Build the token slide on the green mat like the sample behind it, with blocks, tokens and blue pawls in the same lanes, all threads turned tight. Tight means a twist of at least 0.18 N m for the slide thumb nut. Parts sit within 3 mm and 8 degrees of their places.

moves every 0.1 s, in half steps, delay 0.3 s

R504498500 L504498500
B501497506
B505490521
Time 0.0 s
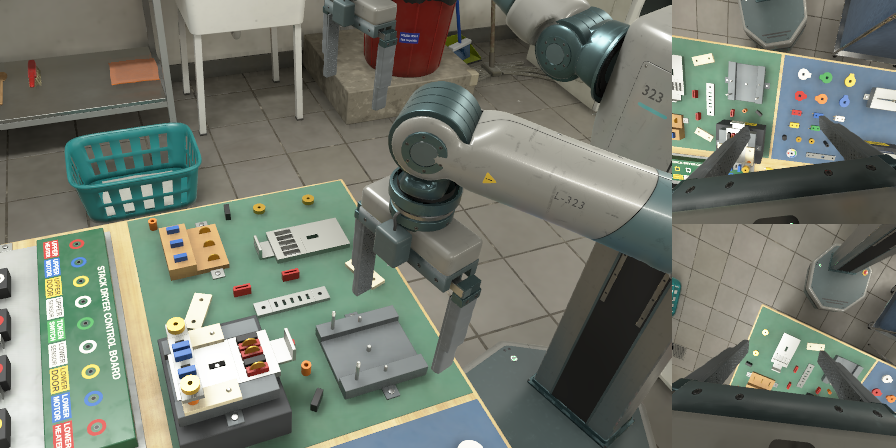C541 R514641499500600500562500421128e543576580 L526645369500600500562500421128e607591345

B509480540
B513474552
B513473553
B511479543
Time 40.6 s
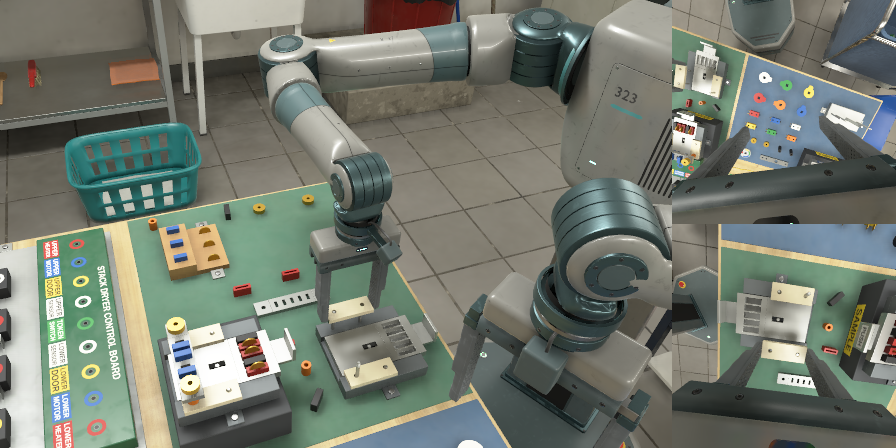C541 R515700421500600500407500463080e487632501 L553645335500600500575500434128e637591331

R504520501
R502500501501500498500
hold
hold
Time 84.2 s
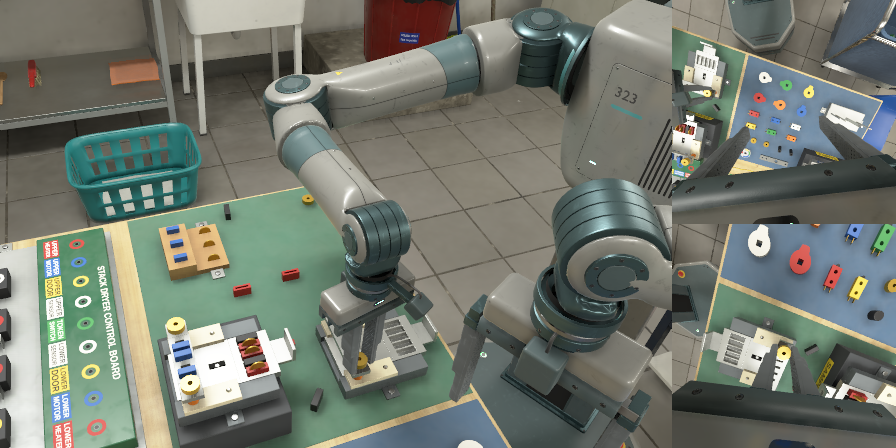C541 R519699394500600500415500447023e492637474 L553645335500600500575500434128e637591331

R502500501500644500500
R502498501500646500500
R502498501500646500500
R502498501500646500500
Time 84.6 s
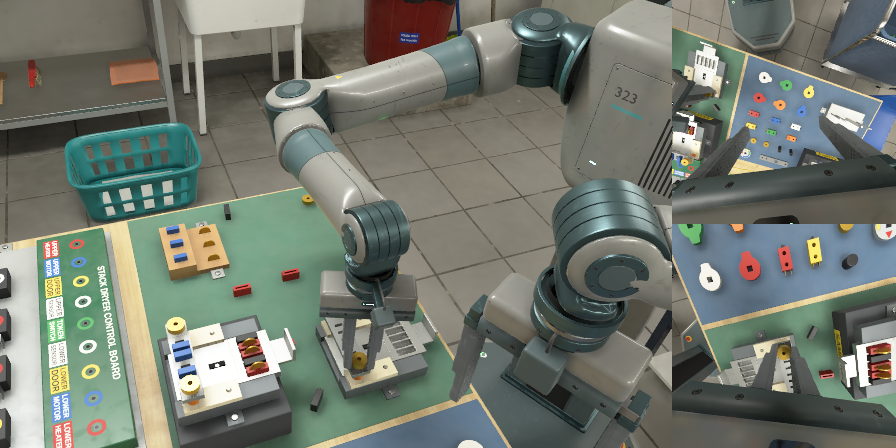C541 R519699394500600500401500511023e492639474 L553645335500600500575500434128e637591331

R502498501500644500500e506518496
R502498501500644500500
R502498501500644500500
R502498501500646500500
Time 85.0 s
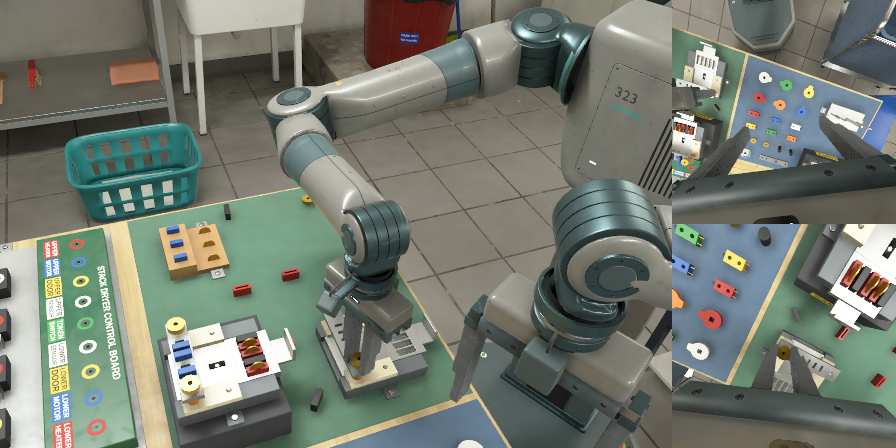C541 R519699394500600500442500581023e493643474 L553645335500600500575500434128e637591331

R502498501500646500500
R502498501500638500500
R502498501500598500500
R504498501500554500500
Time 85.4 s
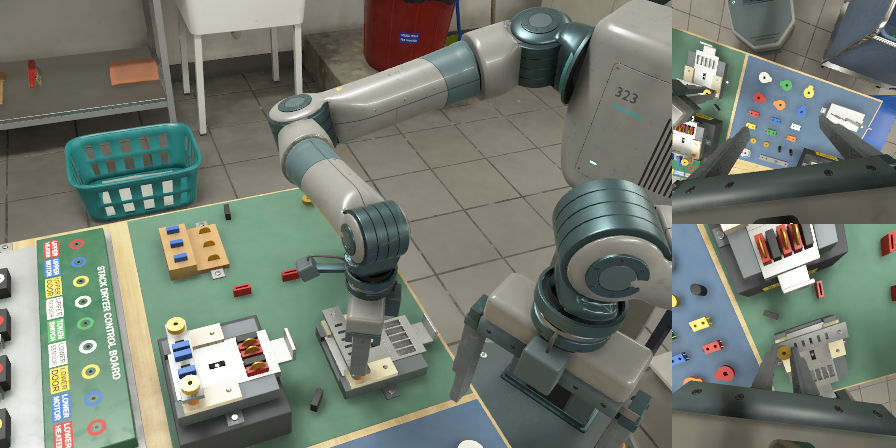C541 R519699394500600500521500598023e494646474 L553645335500600500575500434128e637591331

hold
hold
hold
hold
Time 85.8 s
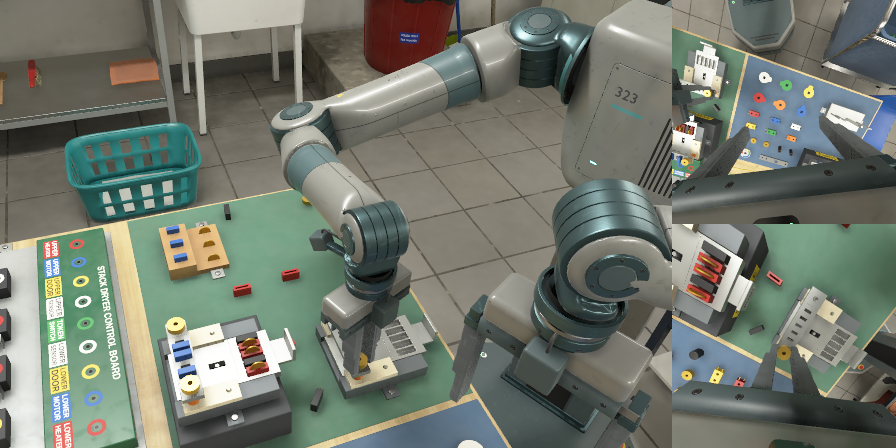C541 R519699394500600500574500567023e495649474 L553645335500600500575500434128e637591331

R502498501500484500511
R502498501500464500500
R502498501499428502500
R502498501499396502500
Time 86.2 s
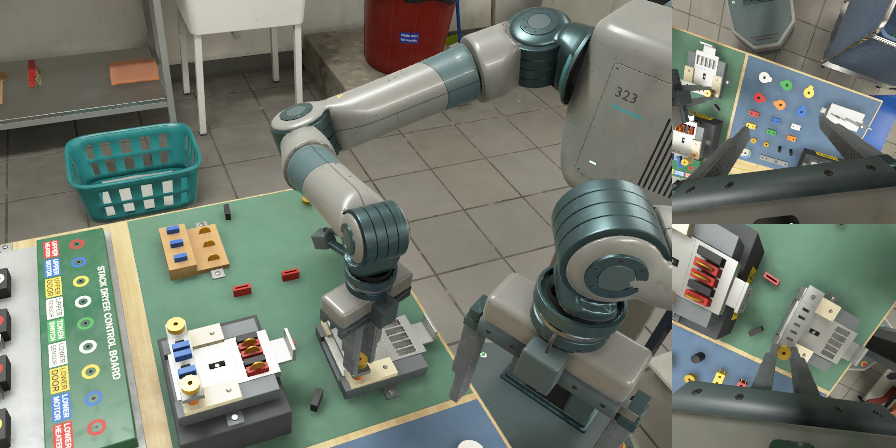C541 R519699394500600500576500565023e495649474 L553645335500600500575500434128e637591331

R502498501500372500500
R502498501500364500500
R502498501500360500500
R502498501500360500500
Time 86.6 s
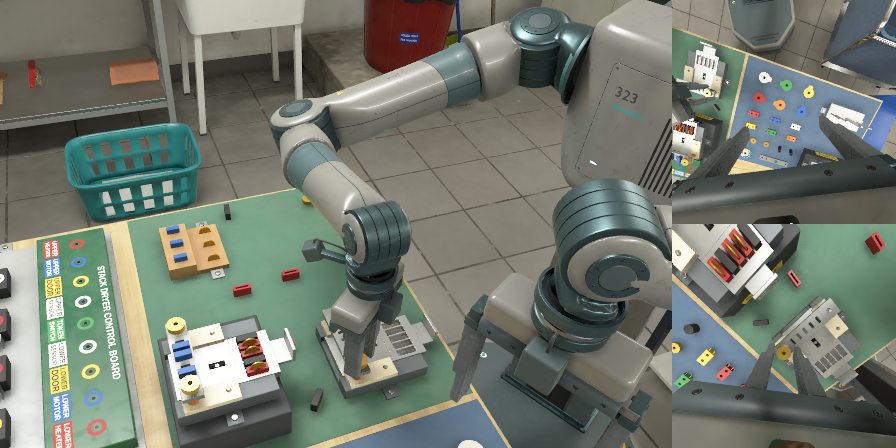C541 R519699394500600500542500591034e494648474 L553645335500600500575500434128e637591331

R502496501500360500500e494476498
R502498501500360500500
R504498501500360500500
R502498501500360500500
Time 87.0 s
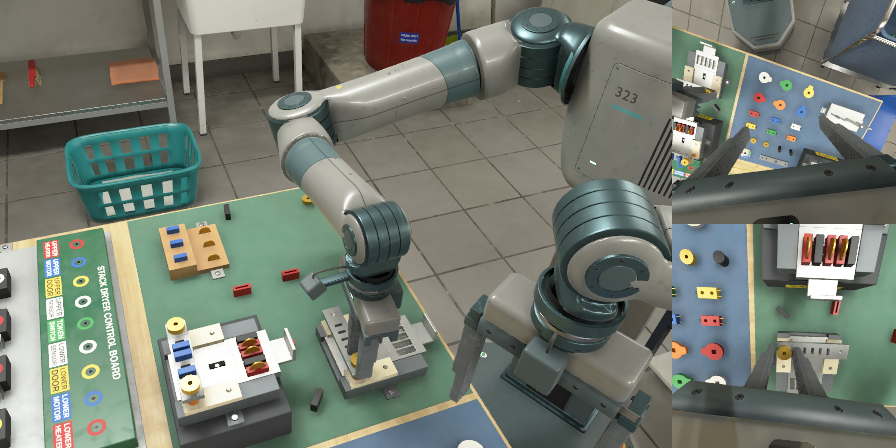C541 R519699394500600500464500593034e493644474 L553645335500600500575500434128e637591331

R501498503500360500500
R501498503500360500500
R502498501500360500500
R502496501500360500500
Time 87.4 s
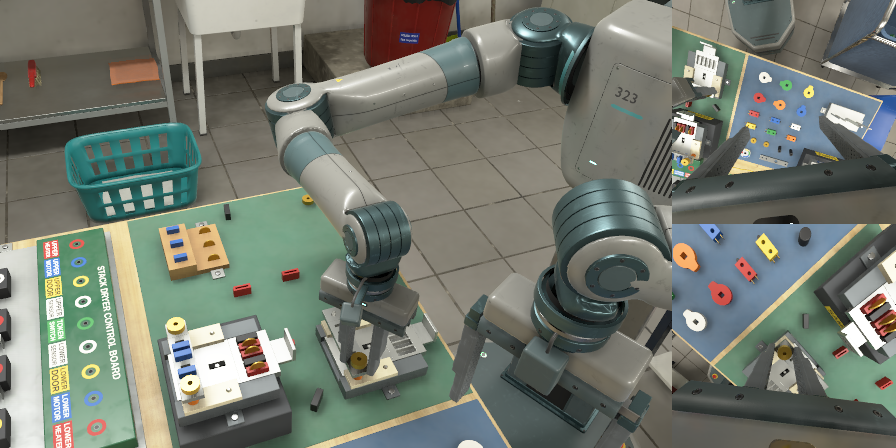C541 R519699394500600500408500538034e493640474 L553645335500600500575500434128e637591331

R502498501500362500500
R502498501500362500500
R502498501500360500500
R504498501500360500500
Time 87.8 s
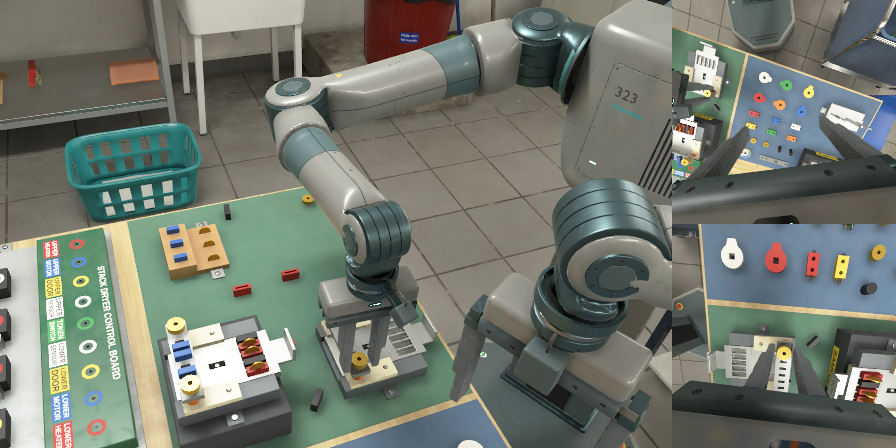C541 R519699394500600500408500460034e492638474 L553645335500600500575500434128e637591331

R502498501500360500500
R504498501500360500500
R502498501502360501500
R502496501502360501500
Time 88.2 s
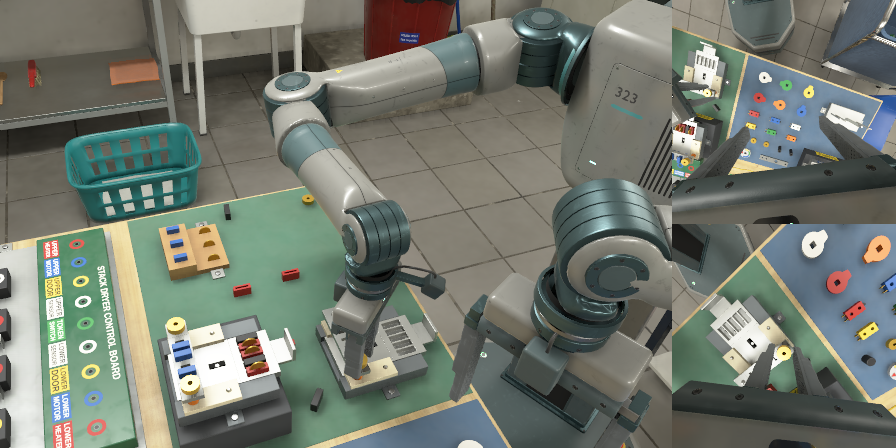C541 R519699394500600500465500406034e491636475 L553645335500600500575500434128e637591331

R502496501500360500500e499480491
R502498501500360500500
R502498501500360500500
R502498501500368500500
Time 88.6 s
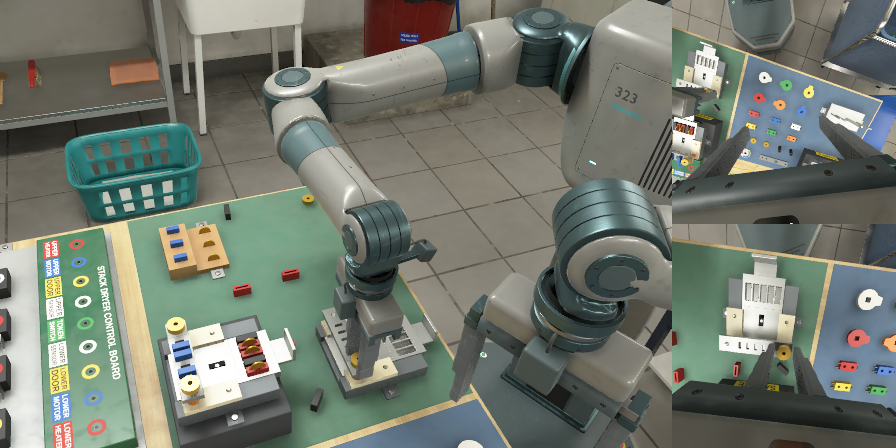C541 R519699394500600500544500410034e491634474 L553645335500600500575500434128e637591331

R504498501500406500500
R502498501500448500500
hold
hold
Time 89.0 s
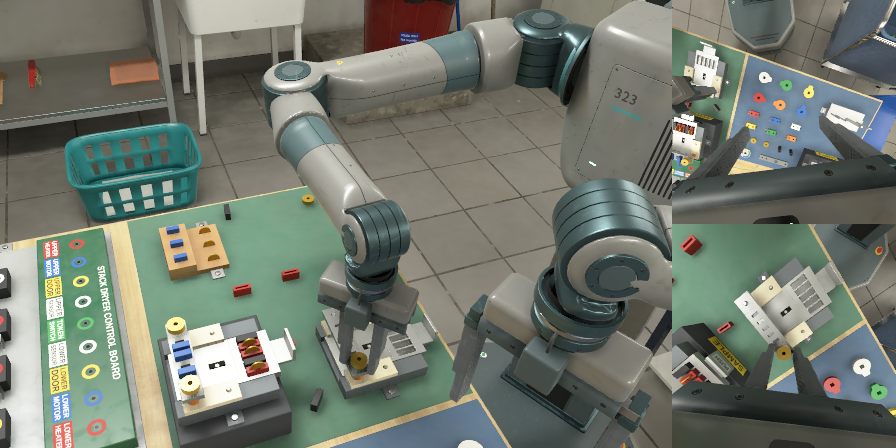C541 R519699394500600500594500467034e491631474 L553645335500600500575500434128e637591331

hold
hold
R504498501500520500466
R504498501500544500500
R504498501500580500500
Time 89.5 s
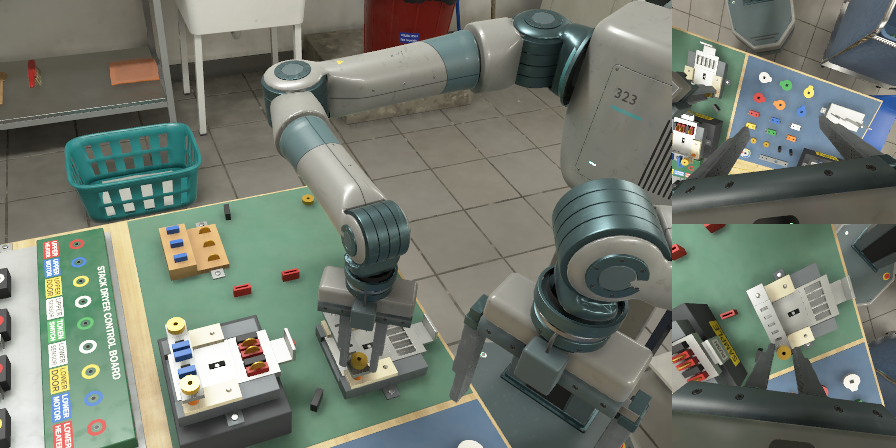C541 R519699394500600500598500481034e491630474 L553645335500600500575500434128e637591331

R504498501500608500500
R504498501500628500500
R504498501500636500500
R504498501500640500500
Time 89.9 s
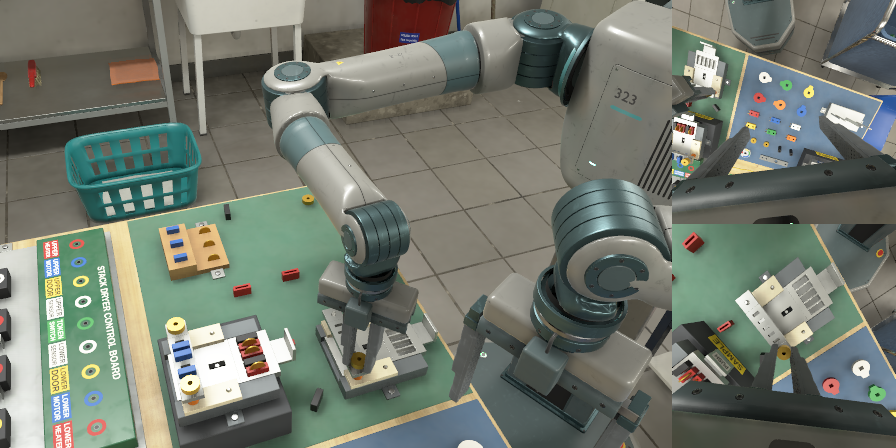C541 R519699394500600500589500454023e491631474 L553645335500600500575500434128e637591331

R504498501500640500500
R504498501500640500500
R504498501500638500500
R504498501500638500500
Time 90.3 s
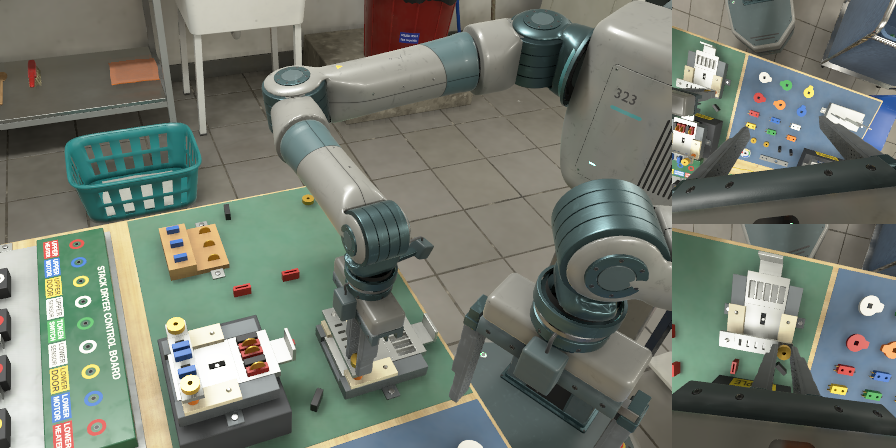C541 R519699394500600500531500405023e491633475 L553645335500600500575500434128e637591331

R504498501500638500500
R504498501500640500500e504510495
R504498501500640500500
R504498501500640500500
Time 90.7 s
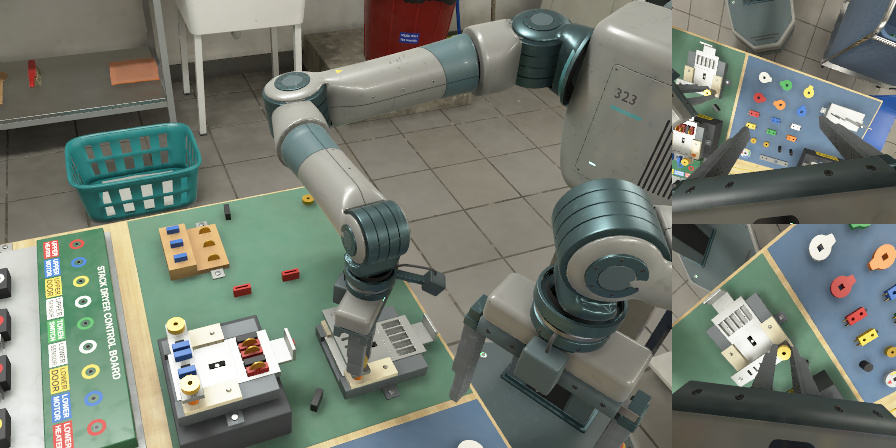C541 R519699394500600500454500411023e491636475 L553645335500600500575500434128e637591331

R504498501500638500500
R502496501500638500500
R502496501500640500500
R502496501500640500500
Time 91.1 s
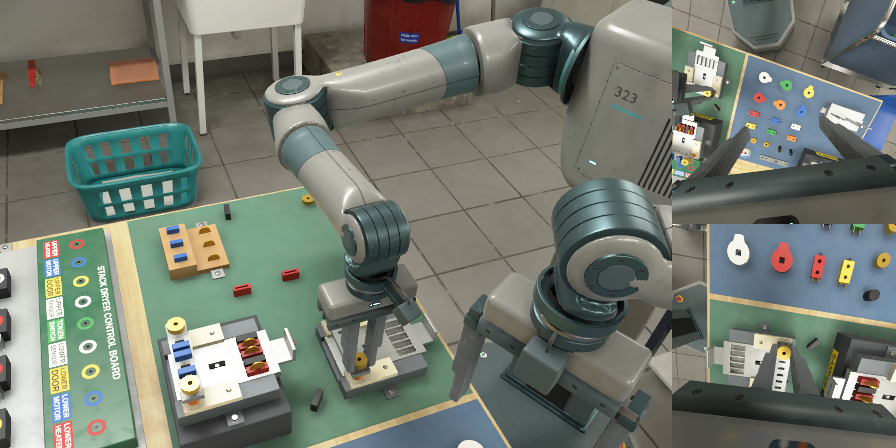C541 R519699394500600500407500462023e492637475 L553645335500600500575500434128e637591331

R502496501500640500500
R502496501500638500500
R502496501500640500500
R502496501500640500500
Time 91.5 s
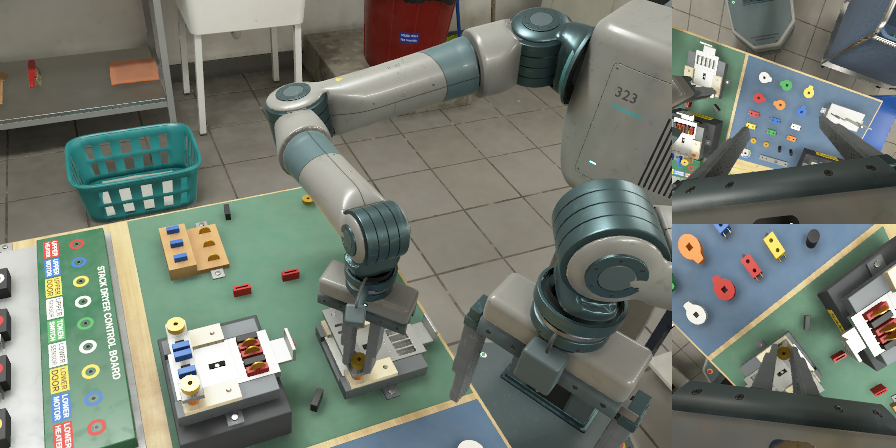C541 R519699394500600500413500549023e492640475 L553645335500600500575500434128e637591331

R502496501500640500500
R502496501500638500500e505512493
R502496501500638500500
R502496501500640500500
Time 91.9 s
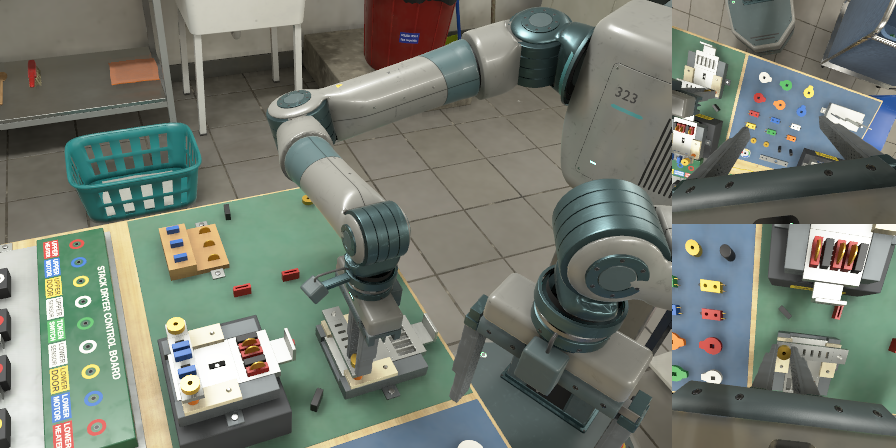C541 R519699394500600500475500597023e493644474 L553645335500600500575500434128e637591331

R502496501500632500500
R502496501500596500500
hold
hold
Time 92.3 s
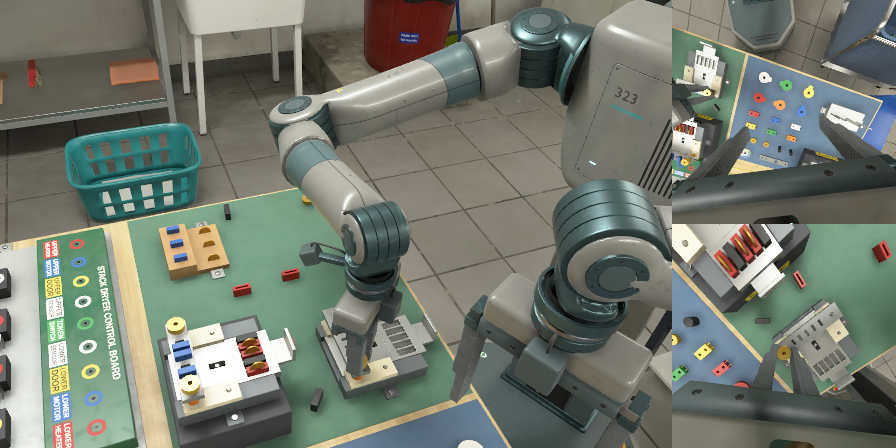C541 R519699394500600500543500590023e494646474 L553645335500600500575500434128e637591331

hold
hold
hold
hold
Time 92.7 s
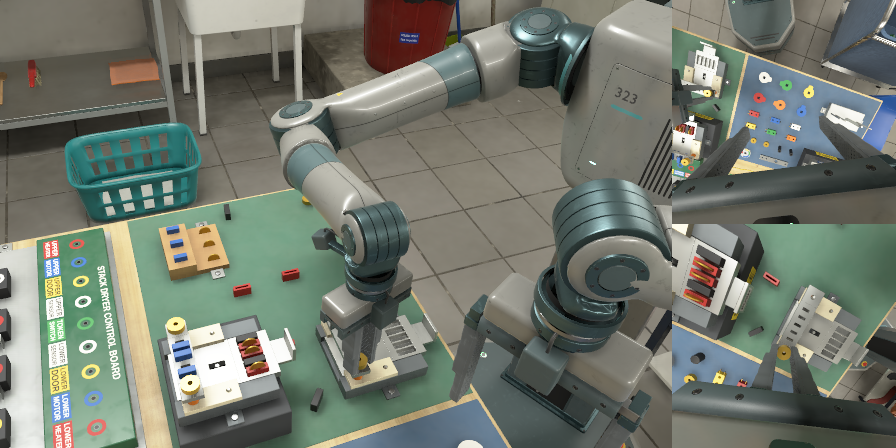C541 R519699394500600500576500565023e495648474 L553645335500600500575500434128e637591331

hold
R504494501
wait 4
R502494501500484500511
R502494501500464500500
R501496503500428500500
R501500503500398500500
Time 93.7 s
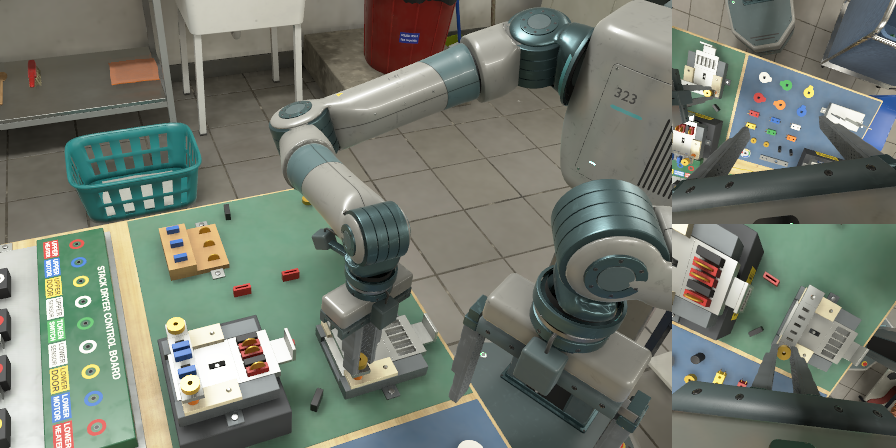C541 R519699394500600500576500565023e495648474 L553645335500600500575500434128e637591331

R501500503500376500500
R504498501500366500500
R504498501500362500500
R502498501500362500500
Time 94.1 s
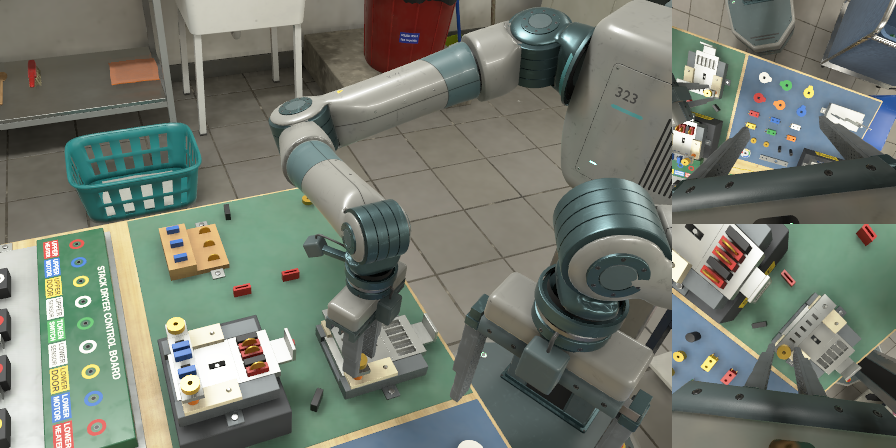C541 R519699394500600500551500586034e494646474 L553645335500600500575500434128e637591331

R502498501500362500500
R502498501500362500500
R502496501500362500500
R501498503500362500500
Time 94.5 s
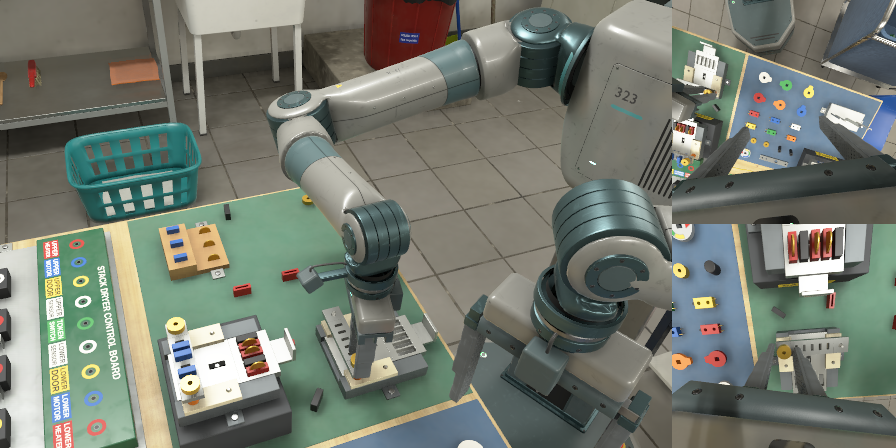C541 R519699394500600500485500599034e493643474 L553645335500600500575500434128e637591331

R501498503500362500500
R502498501500362500500
R502498501500362500500
R502498501500364500500
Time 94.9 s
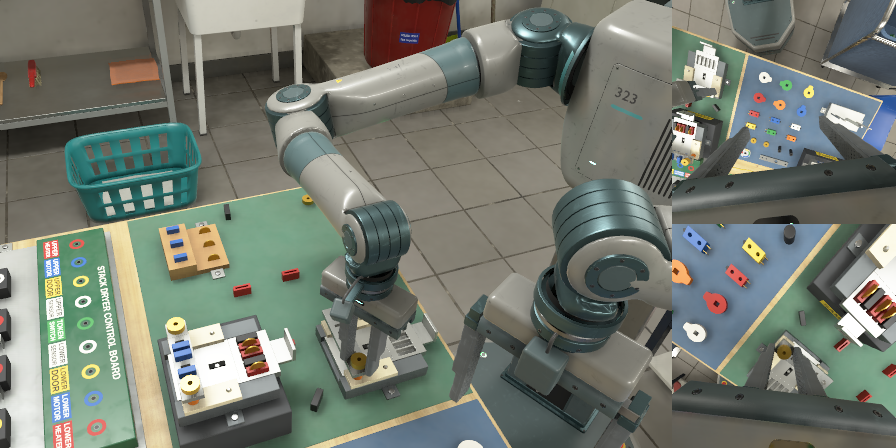C541 R519699394500600501414500550034e492640474 L553645335500600500575500434128e637591331

R504498501500364500500
R502498501500362500500
R502496501500362500500
R502498501500362500500e498480495
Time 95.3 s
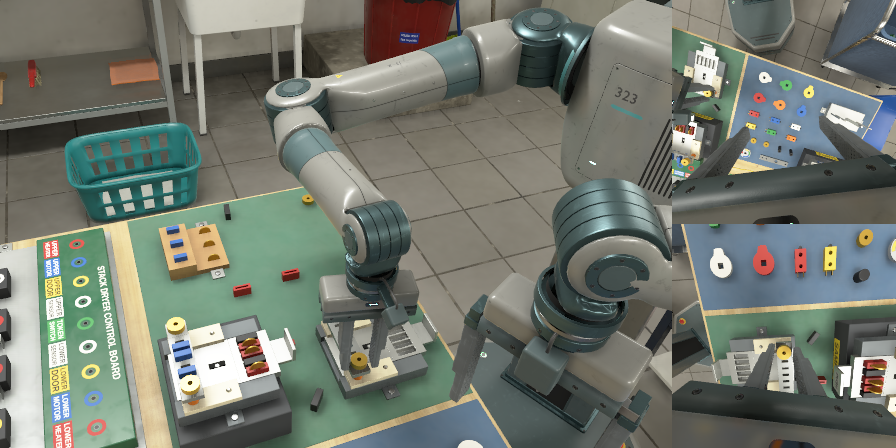C541 R519699394500600500401500483034e492638474 L553645335500600500575500434128e637591331

R502498501501362498500
R502498501501362498500
R502496501500362500500
R502498501500362500500
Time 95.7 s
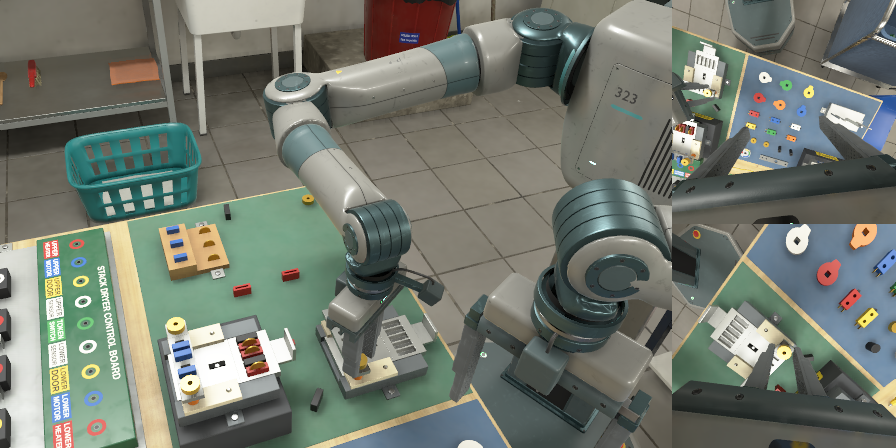C541 R519699394499600500451500413034e491636475 L553645335500600500575500434128e637591331

R504498501500362500500
R504498501500362500500
R502498501500362500500
R502498501500370500500
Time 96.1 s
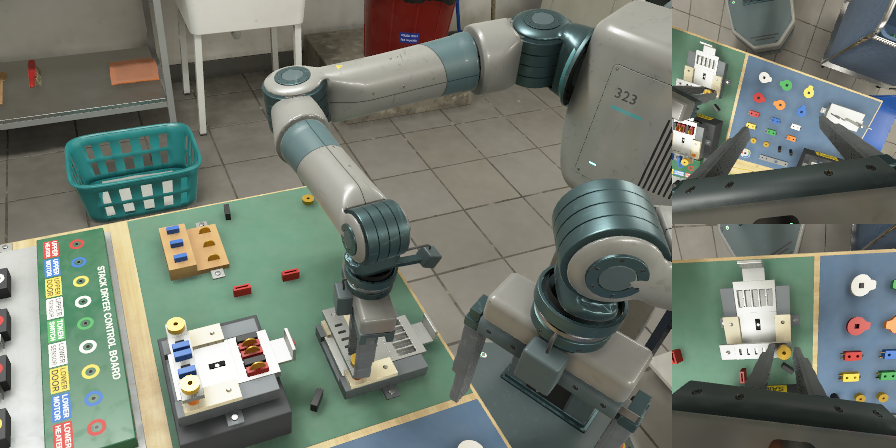C541 R519699394500600500528500404034e491633475 L553645335500600500575500434128e637591331

R502498501500408500500
R502498501500450500500
hold
hold
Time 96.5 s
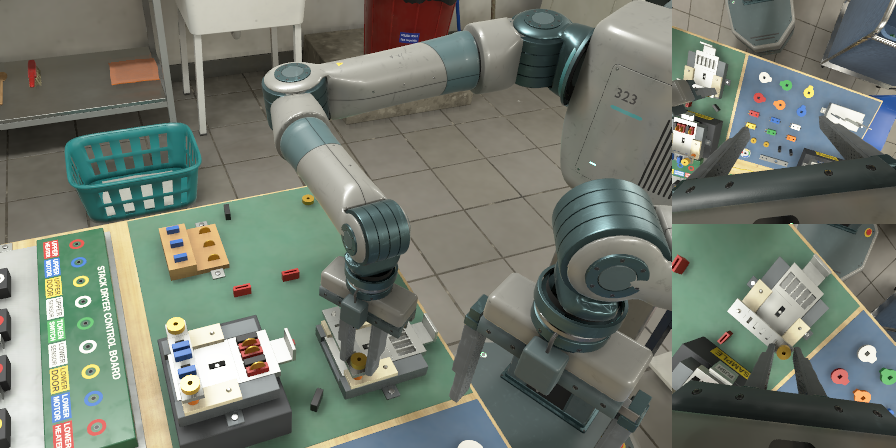C541 R519699394500600500588500452034e491631475 L553645335500600500575500434128e637591331

hold
hold
hold
hold
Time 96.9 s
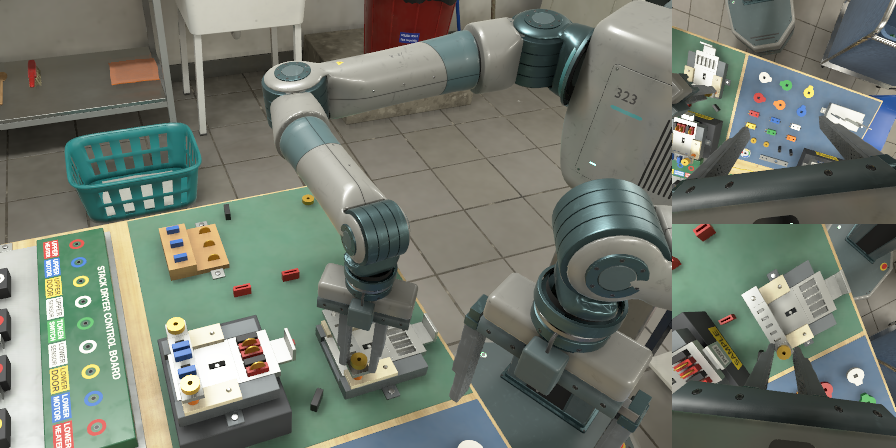C541 R519699394500600500596500472034e491631475 L553645335500600500575500434128e637591331

R504500501
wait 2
R502498501500518500466
R502498501500542500500
R504498501500578500500
R504498501500608500500
R504498501500626500500
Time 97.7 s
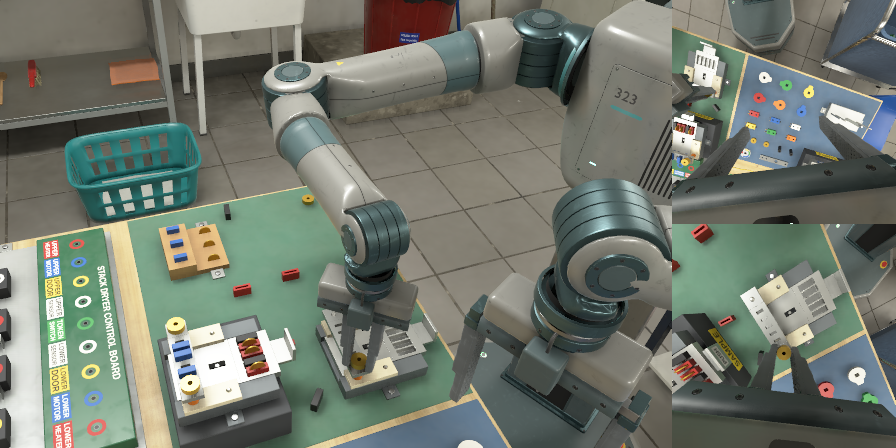C541 R519699394500600500596500471025e491631475 L553645335500600500575500434128e637591331

R504498501500634500500e502504494
R504498501500636500500
R504498501500636500500
R504498501500636500500
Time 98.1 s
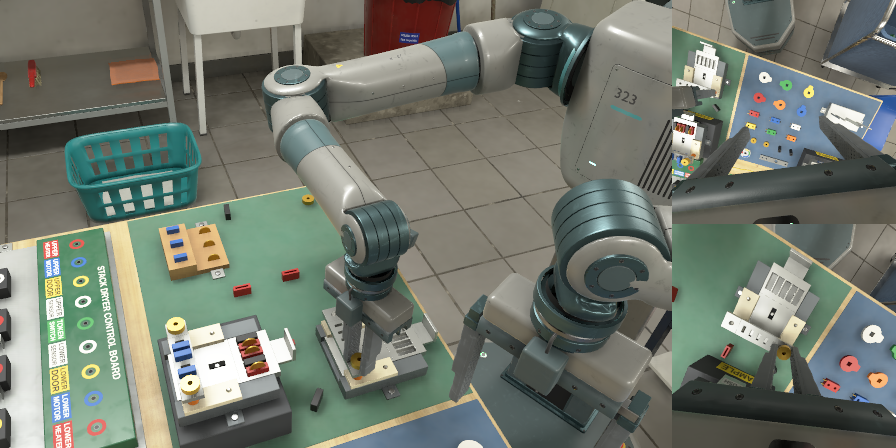C541 R519699394500600500560500420025e491633475 L553645335500600500575500434128e637591331

R504498501500636500500
R504498501500638500500
R504498501500632500500
R504496501500608500500
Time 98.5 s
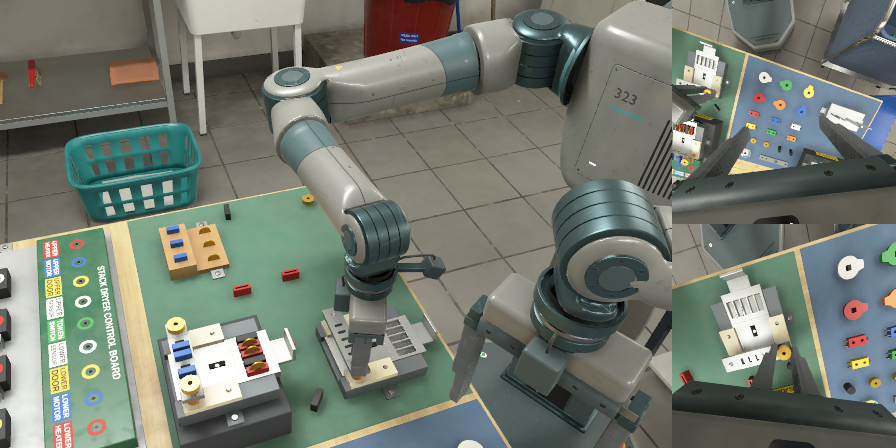C541 R519699394500600500486500401025e491634475 L553645335500600500575500434128e637591331

R504496501500580500500
R504496501500558500500
R504496501500548500500
R504496501500546500500
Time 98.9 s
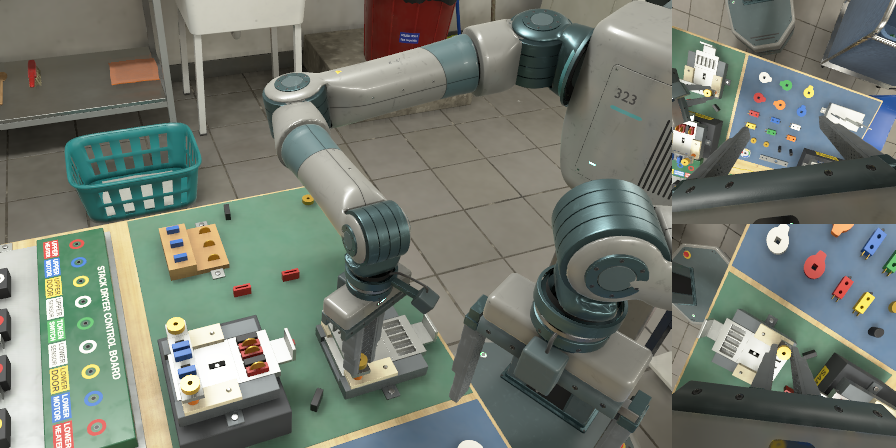C541 R519699394500600500425500434025e491636475 L553645335500600500575500434128e637591331

R504496501500550500500
R504496501500574500500
R504496501500602500500
R504496501500624500500
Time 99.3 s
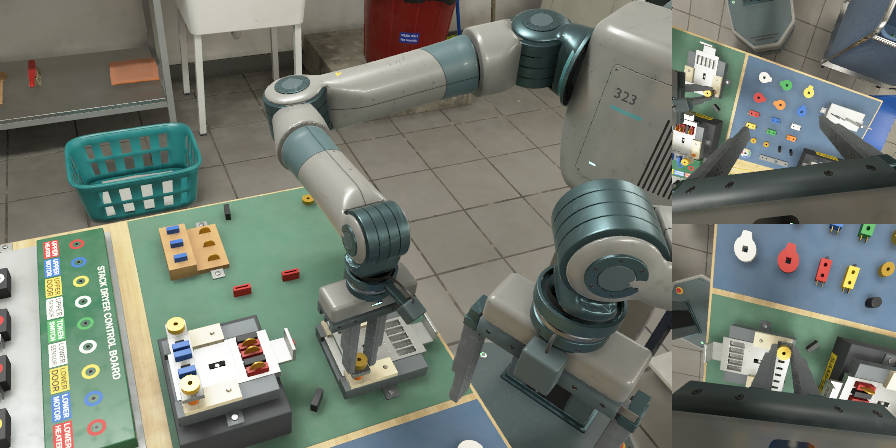C541 R519699394500600500409500459025e492637475 L553645335500600500575500434128e637591331

R504496501500634500500
R504496501500636500500
R504496501500636500500
R504496501500636500500
